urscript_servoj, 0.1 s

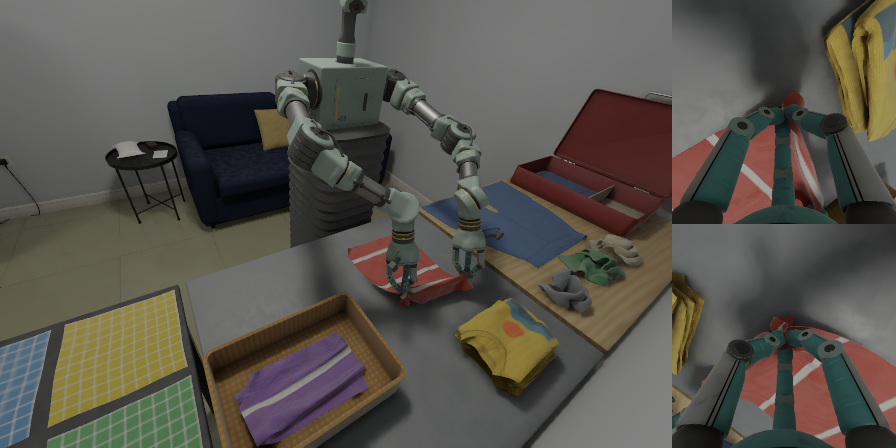R joints 85 21 -114 74 -124 63 46, 646 -139 870, 33 0 -95, -95 -1 -33, 2, tips 0 -6 148, 8 8 148, -9 6 148. L joints 76 9 -95 52 -134 72 31, 699 82 873, 37 0 -93, 93 1 37, 0, tips 0 10 148, 4 -5 147, -6 -5 148. Torso joints 437. Base. Camera 972 -625 1492, -65 45 -61, 52 85 8
servoj([1.4808, 0.3615, -1.9882, 1.2835, -2.1602, 1.1014, 0.8013]) # right
rq_move(251) # right
set_thumb([0.000, -0.006, 0.148]) # right
set_index([0.008, 0.008, 0.148]) # right
set_middle([-0.009, 0.006, 0.148]) # right
servoj([1.3229, 0.1633, -1.6604, 0.9061, -2.3343, 1.2485, 0.5441]) # left
rq_move(255) # left
set_thumb([0.000, 0.010, 0.148]) # left
set_index([0.004, -0.005, 0.147]) # left
set_middle([-0.006, -0.005, 0.148]) # left
set_torso([0.437])
set_base([0.000, 0.000, 0.0000])

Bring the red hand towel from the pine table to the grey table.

servoj([1.4737, 0.3600, -1.9853, 1.2725, -2.1601, 1.0926, 0.7990]) # right
rq_move(169) # right
set_thumb([0.000, 0.027, 0.123]) # right
set_index([-0.031, -0.018, 0.110]) # right
set_middle([0.029, -0.017, 0.111]) # right
servoj([1.3114, 0.1482, -1.6556, 0.8659, -2.3328, 1.2267, 0.5321]) # left
rq_move(170) # left
set_thumb([0.000, -0.023, 0.124]) # left
set_index([-0.030, 0.018, 0.111]) # left
set_middle([0.032, 0.018, 0.109]) # left
